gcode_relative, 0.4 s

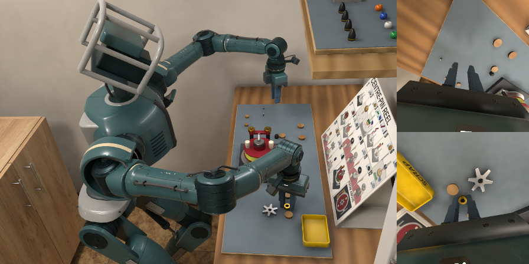R 506 -103 26, 0 0 -100, -94 35 0, 19. L 479 368 104, 0 -1 -100, 34 -94 1, 24. Base. Camera 452 -965 976, -17 78 -60, 99 13 -11

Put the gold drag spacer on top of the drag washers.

T1 G91 G1 X0.0 Y0.5 Z11.9 A0.0 B0.0 C0.0 S10.4
